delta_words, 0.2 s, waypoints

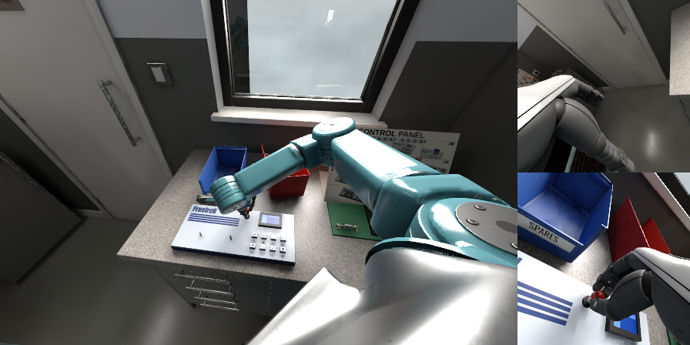R -43 495 367, 0 100 0, 38 0 92, 10, tips 15 35 124, 24 59 125, 6 61 125. L -485 213 30, 0 100 0, 60 0 -80, 96, tips 15 12 123, 21 -106 124, 4 -106 125. Base. Head -37 41. Camera 565, 0 66 75, 100 0 0

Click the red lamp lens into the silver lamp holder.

R right 0 tipaway 0 close 10t502514495i498492497m500494498 L right 0
